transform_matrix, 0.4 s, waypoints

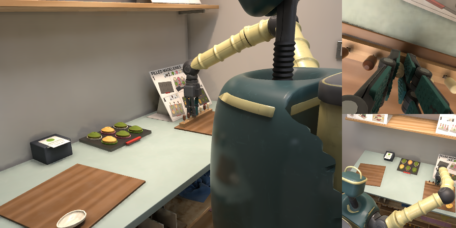R 814 -422 59, 0 0 -100, 29 -96 0, 10. Base. Camera -312 592 514, 76 -58 -29, -62 -78 -5
matrix: 0.957 0.291 0.000 0.814 0.291 -0.957 -0.002 -0.422 -0.001 0.002 -1.000 0.059; gripper: 0.010
base: 0.000 0.000 0.000

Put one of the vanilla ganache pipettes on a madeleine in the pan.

matrix: 0.955 0.298 -0.001 0.816 0.298 -0.955 0.000 -0.418 -0.001 -0.001 -1.000 0.099; gripper: 0.008
